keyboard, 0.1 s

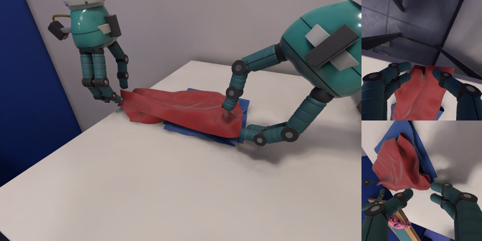R 88 137 205, -50 83 25, 55 53 -65, 30, tips 0 -24 145, 12 24 147, -12 23 146. L -134 158 337, 9 99 7, 19 -8 98, 38, tips 0 28 145, 12 -27 146, -12 -27 146. Base. Head 26 35. Camera 192, 0 58 82, 100 0 0

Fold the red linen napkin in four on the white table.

R> d3 r2 s1 x1 L> a1 r3
